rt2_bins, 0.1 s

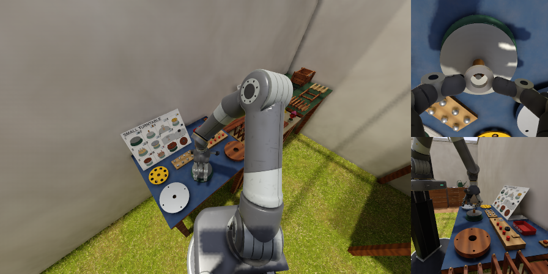R 473 131 908, 0 0 -100, -98 19 0, 32, tips 0 -29 158, 30 100 174, 0 26 160, -30 100 174. Base. Camera 17 150 1703, 66 -6 -75, -9 -100 0

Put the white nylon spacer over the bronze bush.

0 128 128 123 128 128 128 227 128 128 128 128 128 128 128 128 128 128 128 128 128 128 128
